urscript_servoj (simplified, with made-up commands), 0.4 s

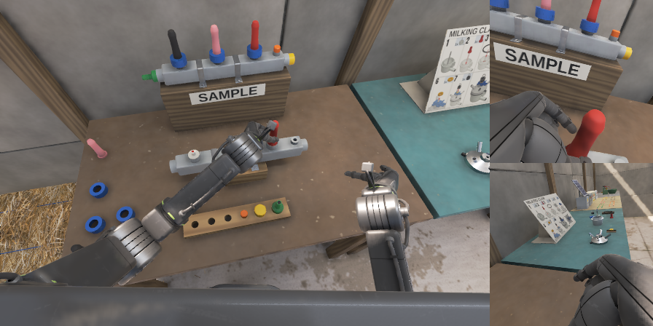R joints -21 11 2 131 -25 -65 103, 431 -312 185, 73 16 -67, 21 -98 0, 60, tips 13 -11 103, 13 88 104, 5 37 62, -9 33 55, -18 32 51. L joints 24 7 -48 94 -7 -60 109, 554 -68 177, 34 -71 -62, -83 -53 15, 21, tips 13 -15 105, 13 -60 106, 5 -37 54, -9 -36 48, -18 -35 44. Torso joints 854. Base. Head 1 58. Camera 122 0 710, 53 1 -85, 1 -100 0
right: servoj([-0.3621, 0.1930, 0.0331, 2.2890, -0.4330, -1.1274, 1.8011])
right: rq_move(65)
right: set_thumb([0.013, -0.011, 0.103])
right: set_index([0.013, 0.088, 0.104])
right: set_middle([0.005, 0.037, 0.062])
right: set_ring([-0.009, 0.033, 0.055])
right: set_little([-0.018, 0.032, 0.051])
left: servoj([0.4200, 0.1167, -0.8297, 1.6460, -0.1308, -1.0428, 1.8986])
left: rq_move(189)
left: set_thumb([0.013, -0.015, 0.105])
left: set_index([0.013, -0.060, 0.106])
left: set_middle([0.005, -0.037, 0.054])
left: set_ring([-0.009, -0.036, 0.048])
left: set_little([-0.018, -0.035, 0.044])
set_torso([0.854])
set_base([0.000, 0.000, 0.0000])
set_head([0.0142, 1.0099])

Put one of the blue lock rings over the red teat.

right: servoj([-0.3633, 0.1926, 0.0329, 2.2880, -0.4341, -1.1253, 1.8022])
right: rq_move(66)
right: set_thumb([0.013, -0.010, 0.103])
right: set_index([0.013, 0.089, 0.104])
right: set_middle([0.005, 0.036, 0.062])
right: set_ring([-0.009, 0.034, 0.055])
left: servoj([0.2915, 0.2791, -0.7833, 1.9310, -0.1623, -1.1852, 1.9388])
left: rq_move(109)
left: set_thumb([0.013, 0.001, 0.105])
left: set_index([0.013, -0.079, 0.106])
left: set_middle([0.005, -0.037, 0.061])
left: set_ring([-0.008, -0.033, 0.054])
left: set_little([-0.018, -0.033, 0.048])
set_base([0.000, 0.000, -0.0001])
